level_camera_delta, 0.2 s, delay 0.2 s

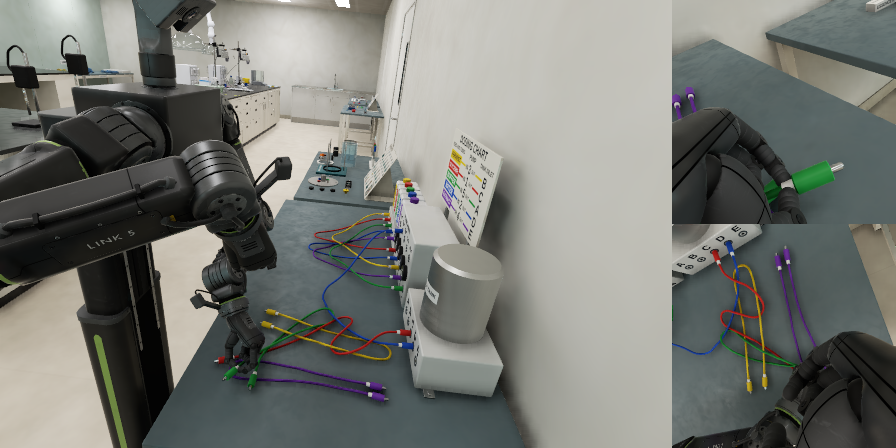R -100 263 504, -19 32 93, 41 89 -22, 11, tips 14 23 90, 15 56 92, 5 36 63, -9 34 55, -18 33 50. L -150 588 530, -17 90 -41, -93 -1 37, 0, tips 15 -31 90, 16 -45 92, 6 -38 53, -9 -36 47, -18 -35 43. Base. Camera 628, 4 41 91, 100 -9 0

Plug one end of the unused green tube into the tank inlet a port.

R495499501500500500501t500500499i500500500m500500499r500500500l501500499 L496499500500500500500t500495498i501506497m500500500r500500500l500500500 B499500500
